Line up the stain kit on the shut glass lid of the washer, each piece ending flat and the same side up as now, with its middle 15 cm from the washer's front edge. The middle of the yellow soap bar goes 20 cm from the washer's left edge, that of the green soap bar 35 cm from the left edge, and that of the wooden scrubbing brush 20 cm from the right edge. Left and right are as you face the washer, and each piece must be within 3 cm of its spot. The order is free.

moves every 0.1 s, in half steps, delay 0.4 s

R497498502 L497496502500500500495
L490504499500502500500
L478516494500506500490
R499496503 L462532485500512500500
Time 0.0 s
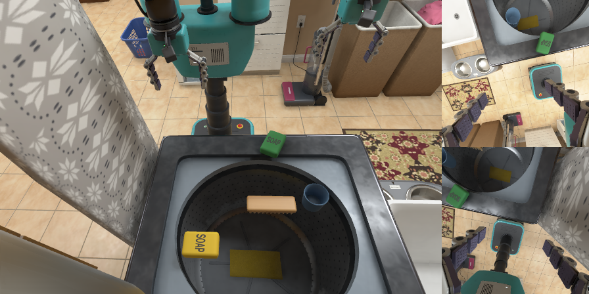C552 R463598381500600500400500505116e440482467 L571590389500600500400500505116e532478473

L445550476500518500496
L429566469500522500500
L417578462500526500495
L410584459500528500500
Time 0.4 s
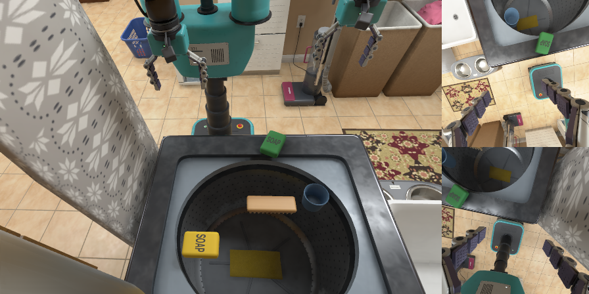C552 R463598381500600500400500505116e440482467 L569592388500600500400500507106e532479472

L409586457498530501500
L407588458498530501500
L408588460498530501500
L411588461500528500500
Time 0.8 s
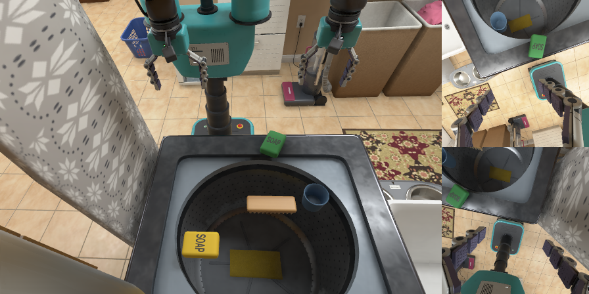C552 R463598381500600500400500505116e440482467 L558603383500600500402500519096e532482465

L417588462501526502500
L427582468501524502500
L440574475499520503500
L455560482498514501500
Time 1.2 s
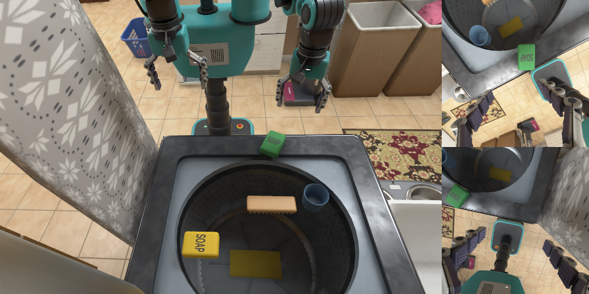C552 R463598381500600500400500505116e440482467 L544618376501600500406501535096e529488452

L471544489
L483528494500504500500
hold
L496504500
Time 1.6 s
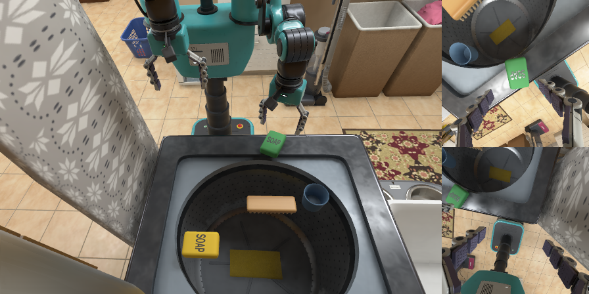C552 R463598381500600500400500505116e440482468 L532632370500600500412500547096e526497440

hold
hold
hold
hold
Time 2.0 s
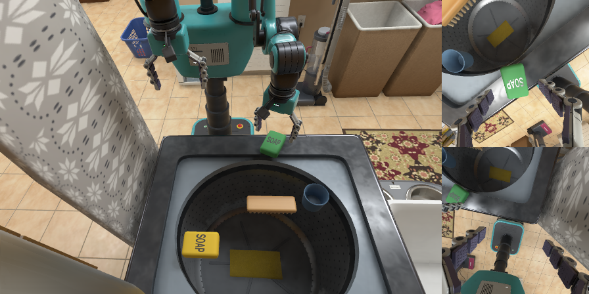C552 R463598381500600500400500505116e440482468 L530637369500600500413500549096e524501435

hold
L498494504
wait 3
L499498503
L499514503
L499532503
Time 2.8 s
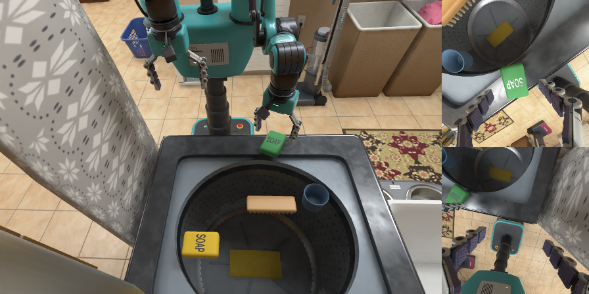C552 R463598381500600500400500505116e440482468 L529637369500600500413500549096e524501435

L498544501500502500500
L498548501
L498542501
L499532503
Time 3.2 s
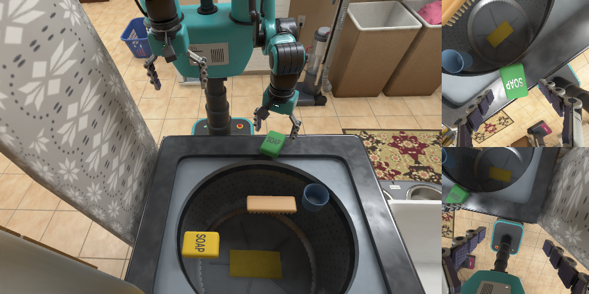C552 R463598381500600500400500505116e440482468 L529638370500600500413500549096e524502435

L499518503
L499508503
hold
L499498503500500500460
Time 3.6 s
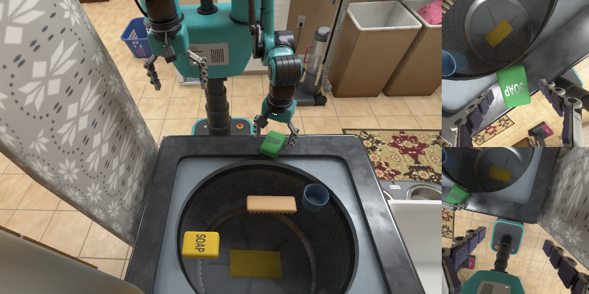C552 R463598381500600500400500505116e440482468 L529645369500600500414500550096e525507431

L498496501500500500460
L498496501498500501460
L498496501498500501466
hold
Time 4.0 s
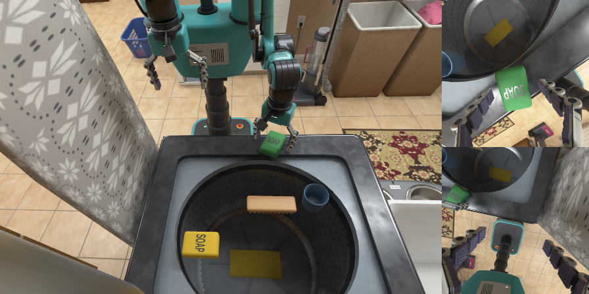C552 R463598381500600500400500505116e440482468 L529648369500600500414500550096e525509429

L499498503500500500500
hold
hold
L498482501500502500500
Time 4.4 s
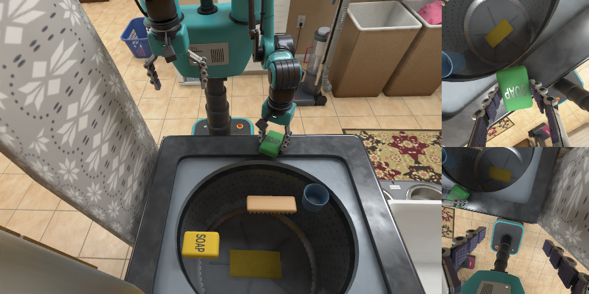C552 R463598381500600500400500505116e440482468 L529648369500600500414500550059e525509429

L496468498500506500500
L491458489500518500500
L484458479499532498500
L476464465497548499500
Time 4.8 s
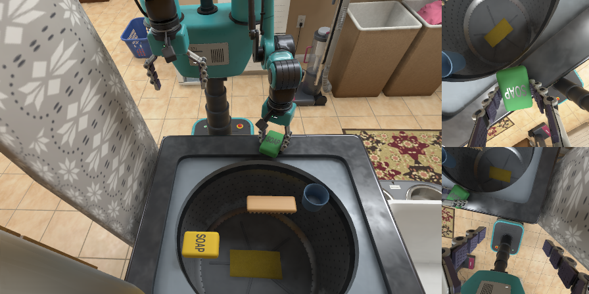C552 R463598381500600500400500505116e440482468 L529648369500600500414500550059e525509429

L471472457497558499500
L469480449500566500500
L466486448500570500500
L467492445500574500500
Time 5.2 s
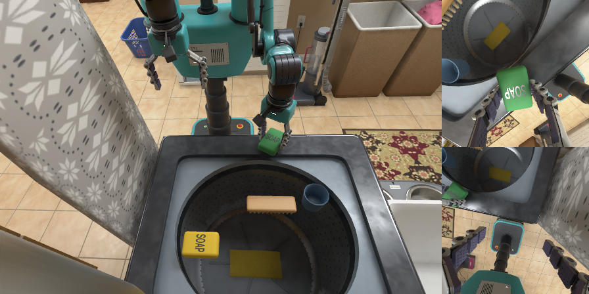C552 R463598381500600500400500505116e440482468 L528642367500600500420500560059e524506431

L467496445498574501500
L466500448498572501500
L468504452498568501500
L472510458498558501500
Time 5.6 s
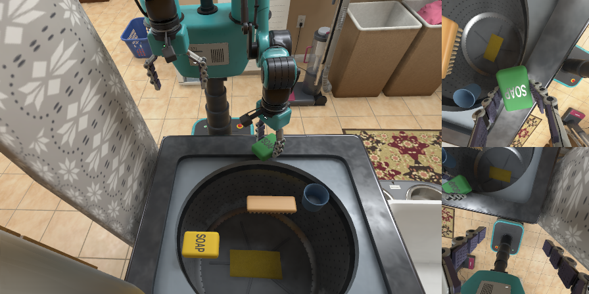C552 R463598381500600500400500505116e440482468 L523640359500600501447500584059e521507430

L478514464498550501500
L483518475498536501500
L488520484499524498500
L493514492
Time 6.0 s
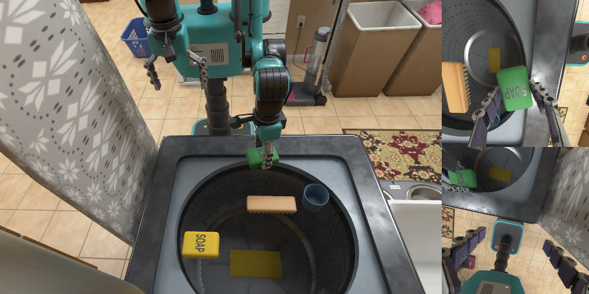C552 R463598381500600500400500505116e440482468 L518641350500600501484499599059e519511427

hold
L498498501500502500500
L499496503
hold
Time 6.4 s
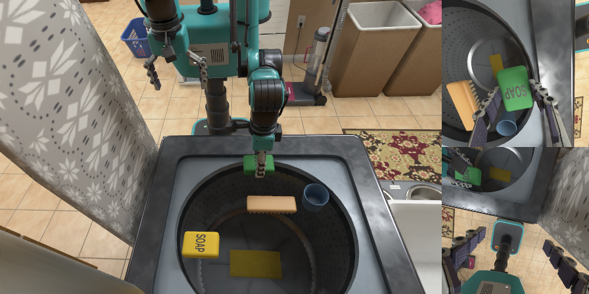C552 R463598381500600500400500505116e440482468 L515644346500600500504500600059e517516424

hold
L499506503
L499514503
L498516501
L498510501500500500527
hold
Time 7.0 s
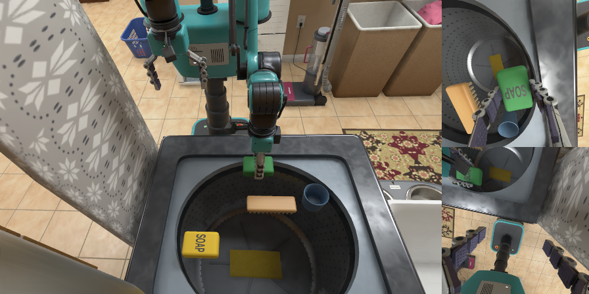C552 R463598381500600500400500505116e440482468 L515645346500600500505500600059e517517424

L499498503
hold
hold
hold
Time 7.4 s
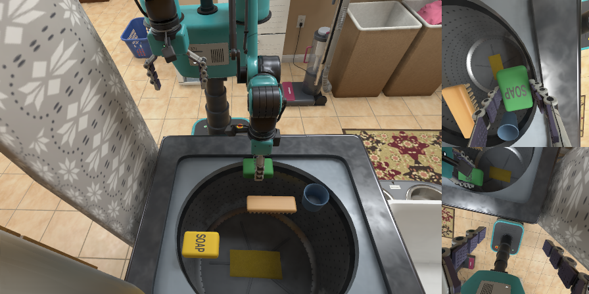C552 R463598381500600500400500505116e440482468 L515648346500600500505500600059e517519422

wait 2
R493498520 L499480503
R488498539 L500460500
R480496566 L501438490
R477496585 L505428476
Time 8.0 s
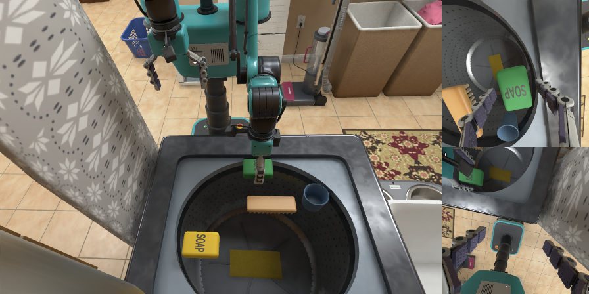C552 R463598381500600500400500505116e440482468 L515648346500600500505500600086e517519422

R473496591 L510432448
R477498585 L516444422
R481498568 L521464399
R485498550 L522482389
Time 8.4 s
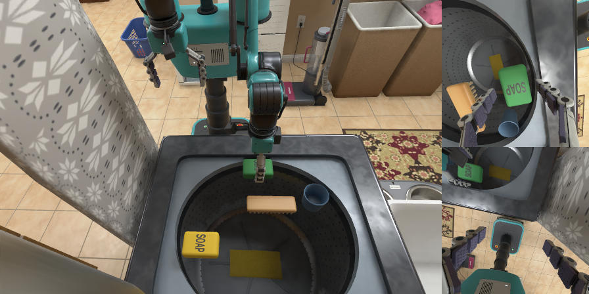C552 R462598384500600500400500505116e439480471 L515645345500600500505500600086e517517424

R491498533 L521494396
L519502411
L514506435
L509508456496502500500
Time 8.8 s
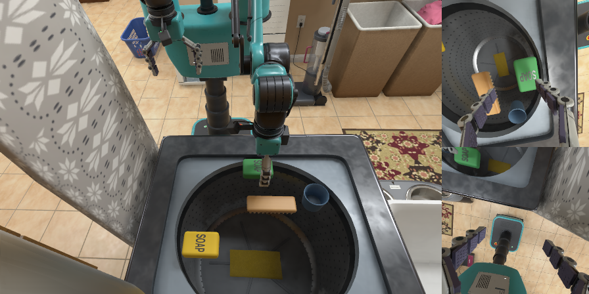C552 R458598399500600499400500505116e436477481 L517634334500600501505499600086e518518423

L504506475
hold
L501500497
hold
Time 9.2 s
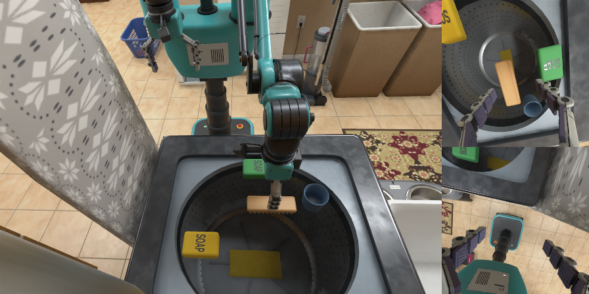C552 R457598402500600500400500505116e436476484 L520634319500600502505498600086e520532417

hold
hold
hold
hold
